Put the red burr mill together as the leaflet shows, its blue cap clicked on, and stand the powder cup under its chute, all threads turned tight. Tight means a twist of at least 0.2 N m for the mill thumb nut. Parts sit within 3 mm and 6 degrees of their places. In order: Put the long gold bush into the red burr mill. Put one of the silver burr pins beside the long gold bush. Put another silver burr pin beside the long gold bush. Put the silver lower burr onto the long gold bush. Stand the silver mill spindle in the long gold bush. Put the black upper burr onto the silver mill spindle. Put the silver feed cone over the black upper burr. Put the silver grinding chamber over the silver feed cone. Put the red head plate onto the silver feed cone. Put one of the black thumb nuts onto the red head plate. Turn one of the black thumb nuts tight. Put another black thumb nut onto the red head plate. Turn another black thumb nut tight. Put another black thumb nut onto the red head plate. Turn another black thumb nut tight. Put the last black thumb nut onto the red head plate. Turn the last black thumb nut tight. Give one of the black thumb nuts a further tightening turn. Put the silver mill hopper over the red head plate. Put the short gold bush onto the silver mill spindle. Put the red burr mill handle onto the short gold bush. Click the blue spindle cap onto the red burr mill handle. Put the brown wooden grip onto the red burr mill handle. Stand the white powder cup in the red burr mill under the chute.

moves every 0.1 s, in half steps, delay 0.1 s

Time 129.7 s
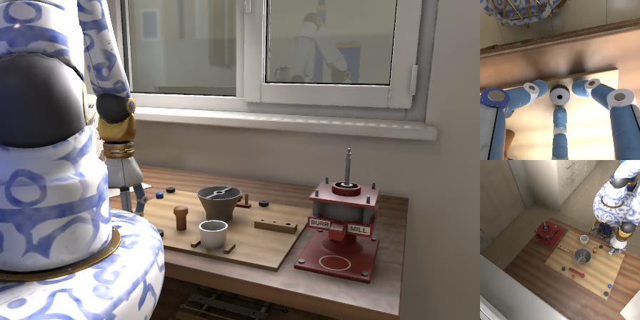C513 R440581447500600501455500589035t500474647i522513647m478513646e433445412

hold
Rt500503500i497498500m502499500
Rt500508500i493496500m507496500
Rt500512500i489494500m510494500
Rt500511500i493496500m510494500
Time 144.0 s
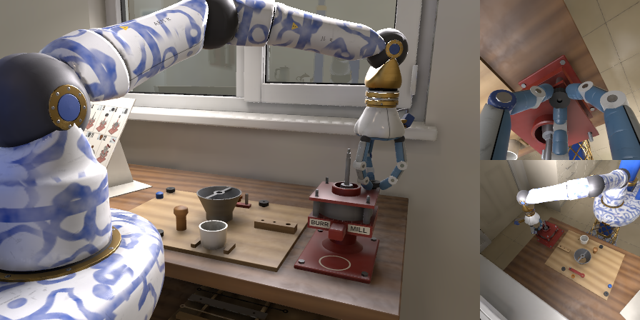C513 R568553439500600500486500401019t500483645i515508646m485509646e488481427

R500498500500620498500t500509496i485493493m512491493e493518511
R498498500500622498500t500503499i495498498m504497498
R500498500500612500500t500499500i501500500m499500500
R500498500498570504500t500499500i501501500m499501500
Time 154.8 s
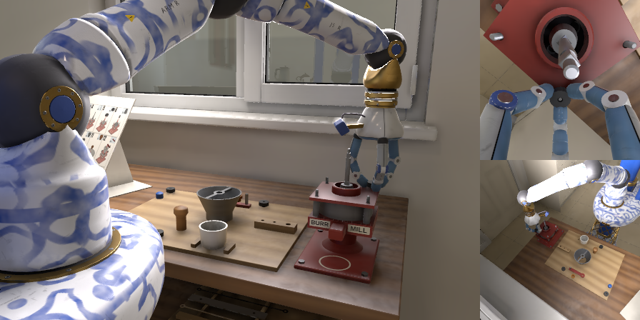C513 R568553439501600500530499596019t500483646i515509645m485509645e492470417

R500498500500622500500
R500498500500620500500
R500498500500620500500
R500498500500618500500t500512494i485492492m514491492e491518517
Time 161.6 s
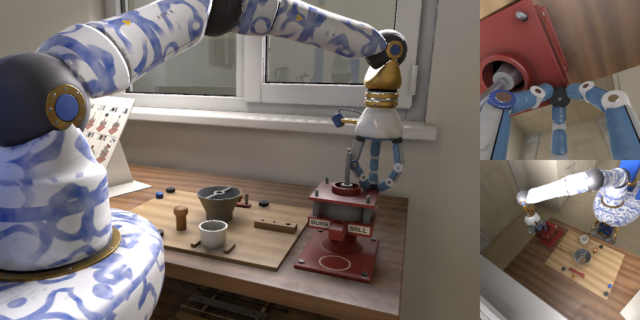C513 R568553439500600500597500526019t500482645i515508645m485508645e490475422

Rt500507497i491494495m509495496
Rt500503499i497498499m503498499
Rt500500499i500501500m500500499
Rt500499500i501501500m499501500
Rt500499500
hold
R500496500
R496480500t500500499m500500499
R490460505
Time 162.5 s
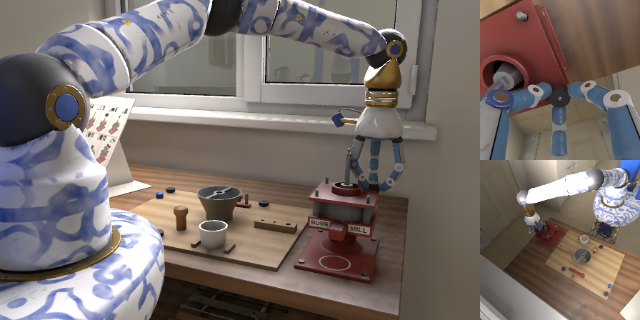C513 R568553439500600500597500526023t500480646i517510646m483509646e489474422

R470450520500496500500
R447452534500492500500t500497500i503502500m497502500
R428466548500486500500t500496501i504502500m496503501
R416480555500478500500t500496501i504502501m496503501e431472517
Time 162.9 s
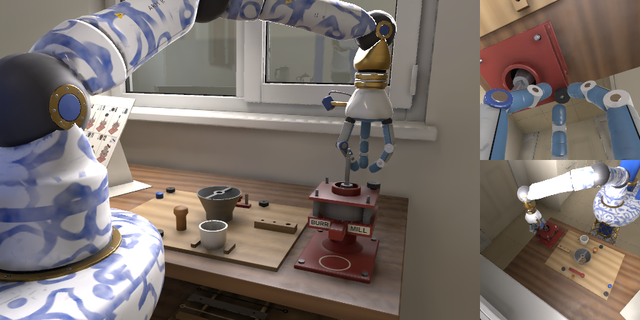C513 R560543444501600500595499530026t500479645i518510645m482509645e480467423

R412494559500472500500t500497501i503502501m497503501e431478517
R410502559500466500500t500498501e435482513
R408508559498462502500
R410512559498462502500
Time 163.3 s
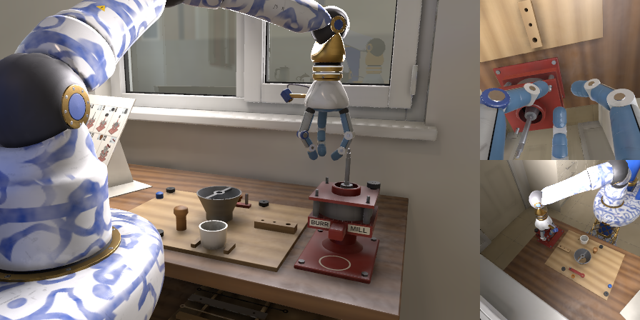C513 R541542457501600501586498551034t500475646i521512646m478512646e465462426

R410516559500462502500
R412518559500462500500
R410520559500462500500e449502510
R412522557500462500500e453506512
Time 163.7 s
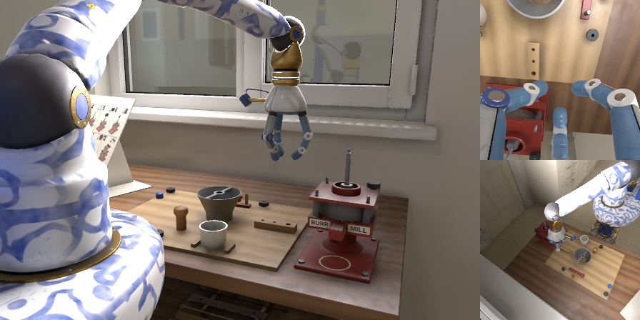C513 R521546470501600501568499574034t500475647i521513646m478513646e454461428

R412524557500462502500e459508509
R414524557500462502500
R412526557500462500500
R414528557500462500500
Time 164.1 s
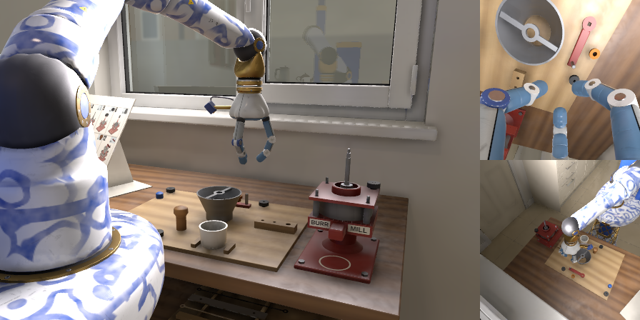C513 R502551483501600500544499590034t500475647i521513646m478513646e445463430

R414528557500462502500
R414528557502464502500e469526514
R412530557502462500500e465530517
R414532557502462500500e471534516
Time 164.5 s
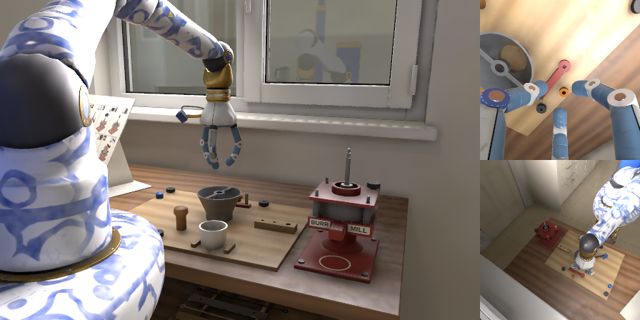C513 R483557495501600500517499599034t500475647i521513646m478513646e438469433

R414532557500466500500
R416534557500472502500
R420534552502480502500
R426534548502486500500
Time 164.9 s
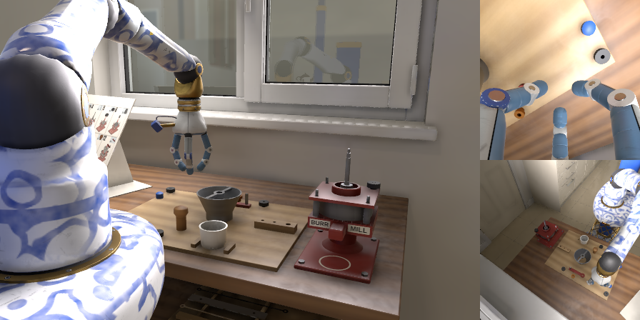C513 R465564508501600500493500600034t500475647i521513646m478513646e434478437

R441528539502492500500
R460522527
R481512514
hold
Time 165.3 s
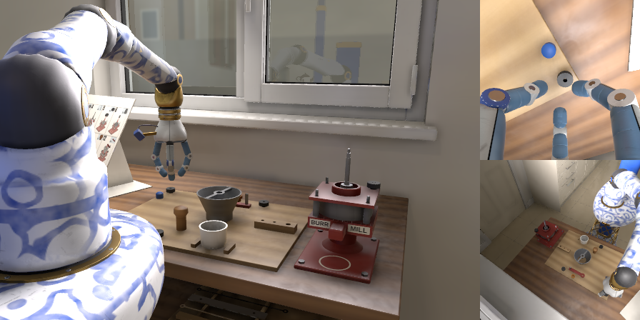C513 R453570515501600500488500599034t500475647i521513646m478513646e432486439

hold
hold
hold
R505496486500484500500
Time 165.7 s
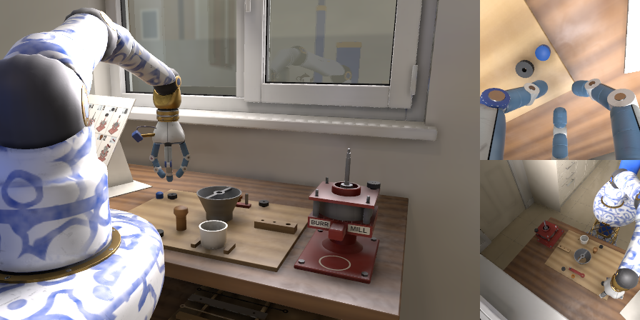C513 R453570515501600501488499599034t500475647i521513646m478513646e432486439

R508492469500466500500
R509492463500442500500e491458485
R509494467500424500500e497464486
R510498469500414500500
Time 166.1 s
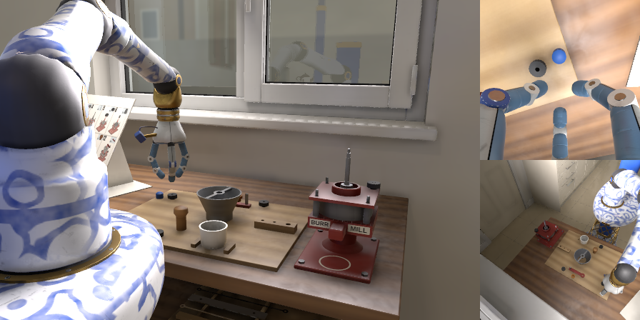C513 R455569509500600501457499590034t500475647i521513646m478513646e431477436

R508498469498416500500
R508502469498430498500
R508506473500450500500
R505506484500472500500
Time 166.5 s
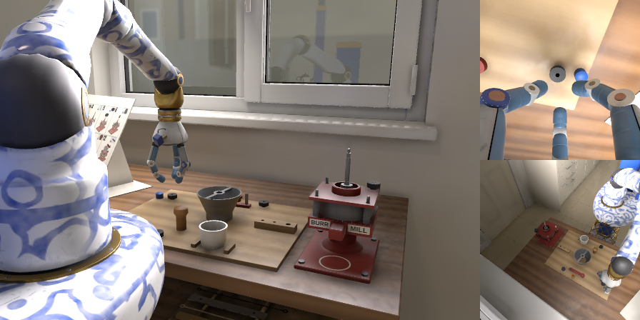C513 R456570503500600501416500554034t500475647i521513646m478513646e433470433

hold
hold
hold
R500514500
